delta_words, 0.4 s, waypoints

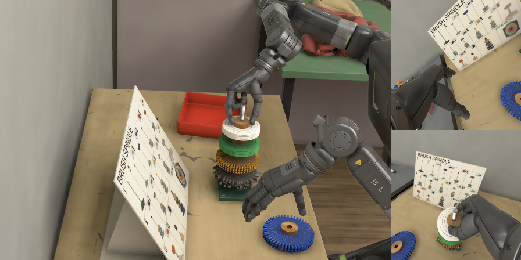R 165 814 1418, 3 87 -50, -100 0 -5, 20, tips 15 23 124, 16 72 126, 6 44 65, -10 40 58, -21 40 53. L 217 842 1089, 0 100 0, 100 0 5, 96, tips 15 12 123, 21 -106 124, 4 -106 125, -13 -107 122, -28 -104 102. Base. Camera 1027, 3 51 86, 100 -6 0

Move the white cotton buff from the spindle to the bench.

R left 1 up 59 away 1 close 15t501516496i502482496m500501498r500500499l500501499 L right 0 B500500500
